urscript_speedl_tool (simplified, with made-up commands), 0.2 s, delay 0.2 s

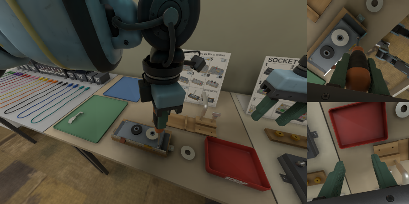R 310 210 180, 0 100 0, -95 0 30, 46. L 17 210 178, 1 100 1, 22 0 -98, 29. Base. Camera 418, 0 65 76, 100 0 0

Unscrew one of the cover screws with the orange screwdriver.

right: speedl(in_tool([0.000, 0.000, 0.000, 0.00, 0.00, 0.00]), a=5)
right: rq_move(146)
left: speedl(in_tool([-0.002, -0.001, -0.001, 0.01, -0.01, -2.15]), a=5)
left: rq_move(255)
set_base([0.000, 0.000, 0.00])
